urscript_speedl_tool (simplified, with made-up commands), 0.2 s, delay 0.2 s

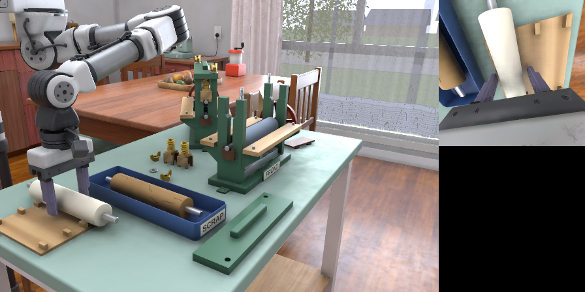R -294 350 654, 1 100 0, -53 0 -85, 63. Base. Camera 1229, 0 33 94, 100 -1 0

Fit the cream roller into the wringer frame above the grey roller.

speedl(in_tool([0.000, 0.000, 0.000, 0.00, 0.00, 0.00]), a=5)
rq_move(202)
set_base([0.000, 0.000, 0.00])
